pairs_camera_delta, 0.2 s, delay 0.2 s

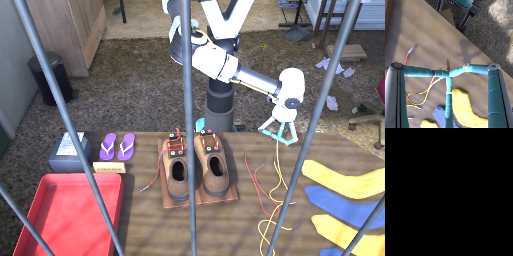R 326 56 1305, 2 69 72, 99 -9 6, 0, tips 0 -4 166, 5 3 167, -4 3 168. Base. Camera 1835, -2 -69 -72

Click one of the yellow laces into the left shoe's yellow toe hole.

position x=+1 y=-19 z=-31 rotation rx=-1.4 ry=-0.1 rz=-5.1 grip=+26 thumb thumb_x=+0 thumb_y=+19 thumb_z=-14 index index_x=-24 index_y=-14 index_z=-18 middle middle_x=+23 middle_y=-15 middle_z=-19 | base forward=+0 left=+0 turn_left=+0.0
